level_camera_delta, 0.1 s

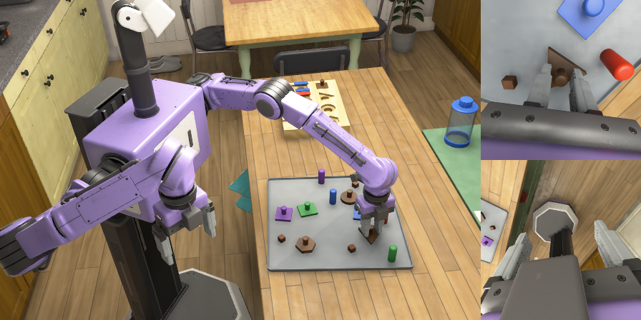R -162 742 677, 0 100 0, -77 0 -63, 94. L 289 1050 975, -1 100 0, 96 0 28, 29. Base. Camera 1082, -5 62 78, 100 8 0

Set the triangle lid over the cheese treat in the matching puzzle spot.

R499500500 L499503500500500500500
